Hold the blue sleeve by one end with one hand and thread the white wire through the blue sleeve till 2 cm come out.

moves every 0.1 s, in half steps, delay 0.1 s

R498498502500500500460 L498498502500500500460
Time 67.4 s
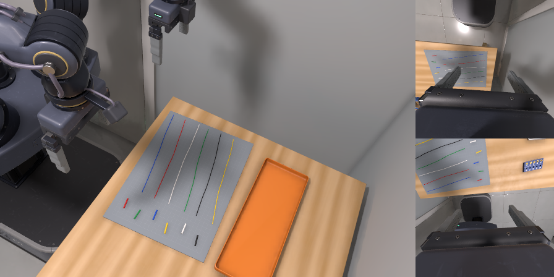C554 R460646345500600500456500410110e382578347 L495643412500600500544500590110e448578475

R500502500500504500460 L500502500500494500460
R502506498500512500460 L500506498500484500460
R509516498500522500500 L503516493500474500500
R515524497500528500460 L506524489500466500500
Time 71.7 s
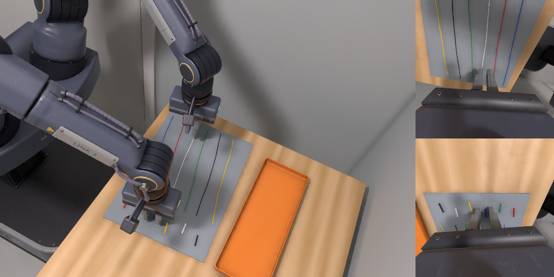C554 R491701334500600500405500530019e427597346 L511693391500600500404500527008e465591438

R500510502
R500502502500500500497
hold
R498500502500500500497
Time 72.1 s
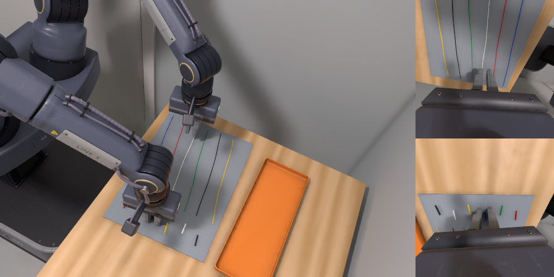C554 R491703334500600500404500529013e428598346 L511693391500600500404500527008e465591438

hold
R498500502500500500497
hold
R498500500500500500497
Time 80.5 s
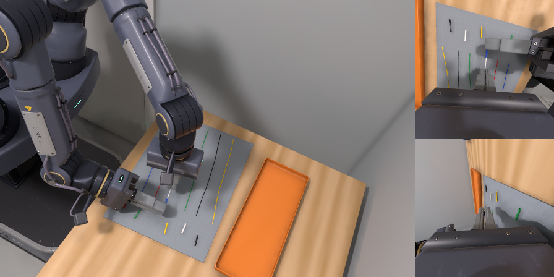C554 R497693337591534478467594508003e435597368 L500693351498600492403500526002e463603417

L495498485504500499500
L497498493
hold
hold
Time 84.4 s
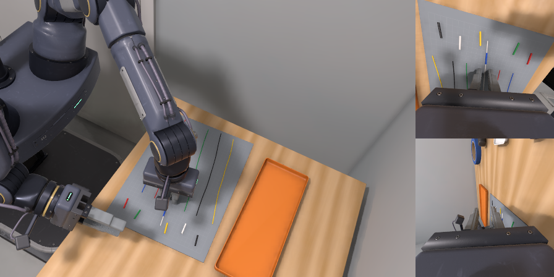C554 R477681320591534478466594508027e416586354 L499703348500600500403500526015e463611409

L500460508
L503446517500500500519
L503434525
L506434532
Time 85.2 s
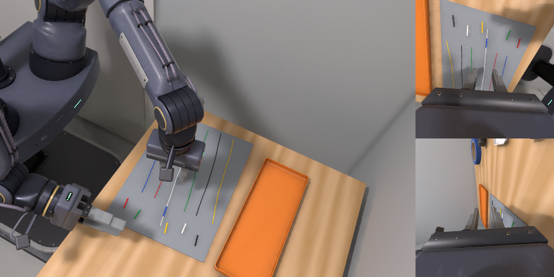C554 R477681320591534478466594508027e416586354 L501685354500600500403500526034e461601417

hold
hold
hold
hold
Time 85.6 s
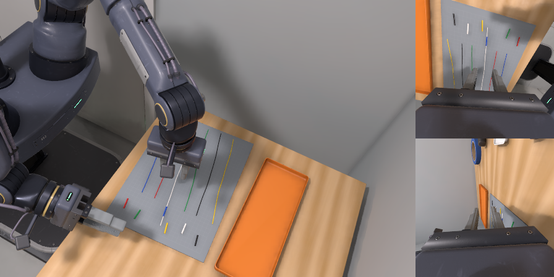C554 R477681320591534478466594508027e416586354 L501684355500600500403500526034e461601417

hold
hold
hold
hold
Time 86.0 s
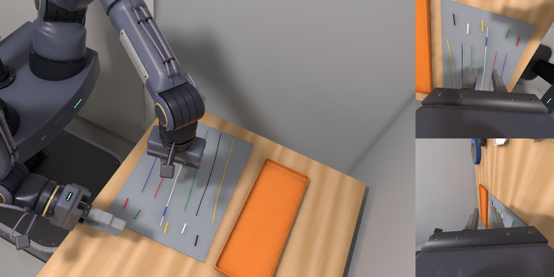C554 R477681320591534478466594508027e416586354 L501684355500600500403500526034e461601417

done
